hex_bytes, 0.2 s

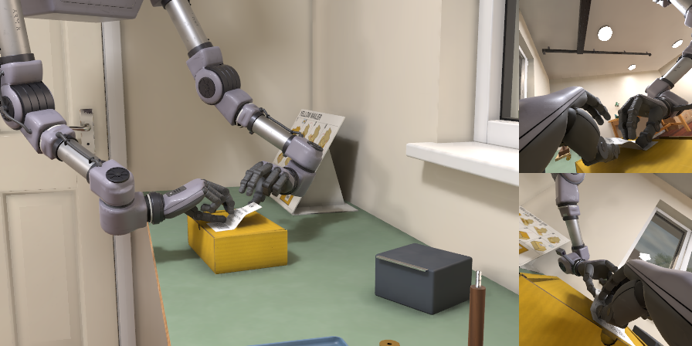R -80 289 1254, 77 57 28, 54 -82 19, 8, tips 15 36 124, 22 60 125, 5 60 125, -11 40 66, -27 37 60. L -29 260 1267, -51 50 -70, 4 82 57, 42, tips 15 -18 124, 23 -75 126, 5 -75 125, -11 -40 66, -27 -38 60. Base. Camera 1180, 0 16 99, 100 1 0

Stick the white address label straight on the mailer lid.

8017F580C800800800CCC7FF7F28028008008008008008008008008008008008008008008008008008008FD800800800800800800800800800800800800800800800800800800
